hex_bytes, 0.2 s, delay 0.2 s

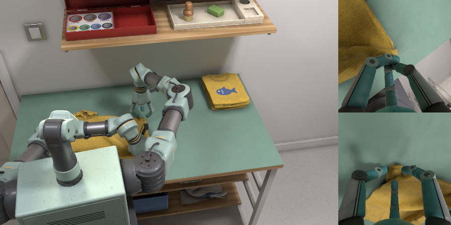R -117 1168 1181, 0 100 0, 4 0 -100, 37, tips 0 -27 146, 23 13 146, -23 13 146. L -74 1167 902, 34 94 5, 93 -34 15, 11, tips 0 -10 141, 9 9 137, 16 -9 141. Base. Camera 1993, 1 70 71, 100 -1 0

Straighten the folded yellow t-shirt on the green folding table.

8048058287FC7FE9A3BAE800800800800800800800800800800800800800800800CCD800800800800800800800800800800800800
